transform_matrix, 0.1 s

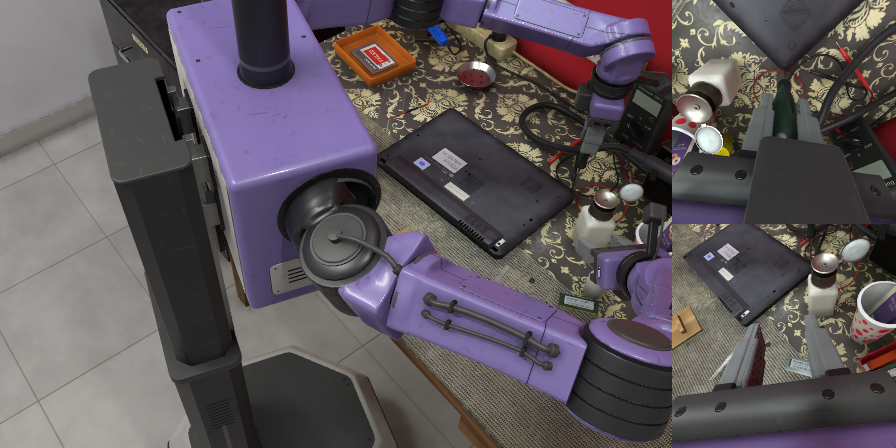R 511 -169 178, 20 79 -58, 97 -24 0, 42. L 637 51 159, 0 0 -100, 54 84 0, 23. Base. Camera -107 -685 1096, 21 59 -78, 94 -34 -1
right matrix: 0.137 0.971 0.197 0.511 0.560 -0.240 0.793 -0.169 0.817 0.001 -0.576 0.178; gripper: 0.042
left matrix: -0.839 0.545 -0.002 0.637 0.545 0.839 0.002 0.051 0.003 0.001 -1.000 0.159; gripper: 0.023
base: 0.000 0.000 0.000

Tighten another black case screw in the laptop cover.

right matrix: 0.138 0.971 0.196 0.512 0.560 -0.240 0.793 -0.169 0.817 0.001 -0.576 0.177
left matrix: -0.250 0.968 0.000 0.637 0.968 0.250 -0.009 0.052 -0.009 -0.002 -1.000 0.157; gripper: 0.000
